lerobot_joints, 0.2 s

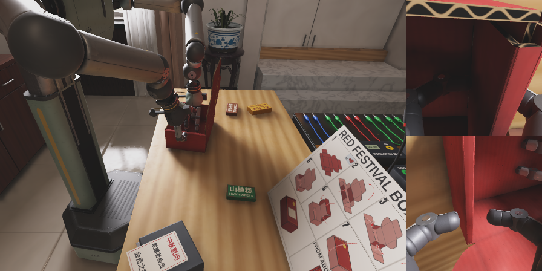R joints 91 48 -118 123 -40 -20 64, 465 -109 87, 26 36 -90, -6 93 36, 26, tips 0 -24 127, 23 92 137, 0 20 129, -23 91 137. L joints 86 21 -117 101 -68 -14 78, 465 117 11, 7 10 -99, 3 99 10, 5, tips 0 13 127, 23 -103 128, 0 -9 128, -23 -100 131. Torso joints 732. Base. Camera 619 -817 586, -10 81 -58, 99 15 3
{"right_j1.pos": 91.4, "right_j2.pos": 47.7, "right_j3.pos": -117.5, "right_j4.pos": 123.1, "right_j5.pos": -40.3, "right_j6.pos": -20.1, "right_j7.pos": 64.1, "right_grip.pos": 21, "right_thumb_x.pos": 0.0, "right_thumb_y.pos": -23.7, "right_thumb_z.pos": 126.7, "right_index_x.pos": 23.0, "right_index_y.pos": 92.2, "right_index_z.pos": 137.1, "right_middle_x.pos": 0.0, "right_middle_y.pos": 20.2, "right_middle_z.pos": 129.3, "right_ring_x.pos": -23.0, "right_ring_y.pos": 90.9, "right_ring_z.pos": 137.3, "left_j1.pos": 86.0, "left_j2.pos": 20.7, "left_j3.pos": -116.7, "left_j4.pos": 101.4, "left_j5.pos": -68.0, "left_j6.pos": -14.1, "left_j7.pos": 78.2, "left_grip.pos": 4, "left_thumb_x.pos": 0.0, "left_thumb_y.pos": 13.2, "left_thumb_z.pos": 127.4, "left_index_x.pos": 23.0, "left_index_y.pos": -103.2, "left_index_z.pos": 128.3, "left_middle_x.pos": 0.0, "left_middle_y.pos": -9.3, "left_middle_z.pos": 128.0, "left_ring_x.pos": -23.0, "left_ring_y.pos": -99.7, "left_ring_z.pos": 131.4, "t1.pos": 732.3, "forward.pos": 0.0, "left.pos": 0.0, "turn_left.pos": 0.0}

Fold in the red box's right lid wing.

{"right_j1.pos": 96.2, "right_j2.pos": 46.7, "right_j3.pos": -115.2, "right_j4.pos": 123.0, "right_j5.pos": -48.0, "right_j6.pos": -11.7, "right_j7.pos": 71.1, "right_grip.pos": 31, "right_thumb_x.pos": 0.0, "right_thumb_y.pos": -30.2, "right_thumb_z.pos": 128.9, "right_index_x.pos": 23.0, "right_index_y.pos": 101.2, "right_index_z.pos": 130.1, "right_middle_x.pos": 0.0, "right_middle_y.pos": 27.1, "right_middle_z.pos": 130.9, "right_ring_x.pos": -23.0, "right_ring_y.pos": 97.3, "right_ring_z.pos": 132.8, "left_j1.pos": 85.0, "left_j2.pos": 17.8, "left_j3.pos": -118.0, "left_j4.pos": 98.6, "left_j5.pos": -69.6, "left_j6.pos": -14.3, "left_j7.pos": 79.0, "left_grip.pos": 0, "left_thumb_x.pos": 0.0, "left_thumb_y.pos": 1.5, "left_thumb_z.pos": 122.0, "left_index_x.pos": 23.0, "left_index_y.pos": -97.5, "left_index_z.pos": 133.3, "left_middle_x.pos": 0.0, "left_middle_y.pos": 7.5, "left_middle_z.pos": 118.8, "left_ring_x.pos": -23.0, "left_ring_y.pos": -92.5, "left_ring_z.pos": 137.1, "t1.pos": 731.9, "forward.pos": 0.1, "left.pos": 0.2, "turn_left.pos": 0.0}
